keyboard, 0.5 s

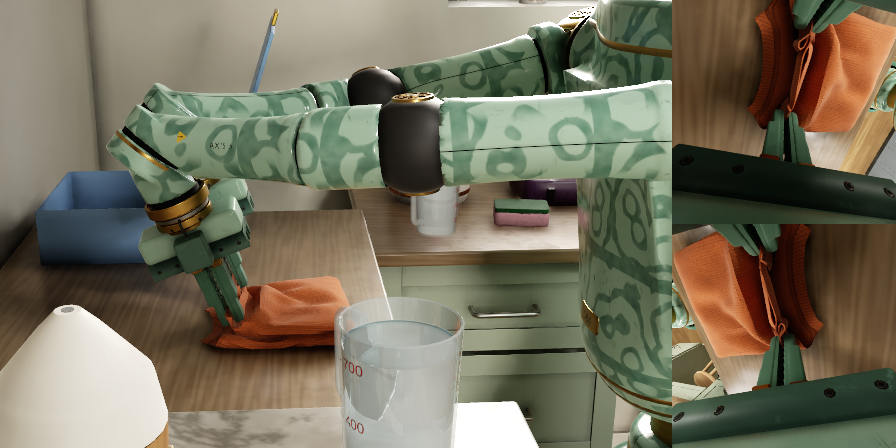R -126 422 1096, 35 93 -5, -93 35 -8, 4. L -121 422 994, 35 93 10, 94 -35 4, 4. Base. Camera 460, 0 31 95, 100 0 0

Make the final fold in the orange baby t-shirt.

R> d1 r1 j3 z16 L> a3 r1 s1 j4 z16
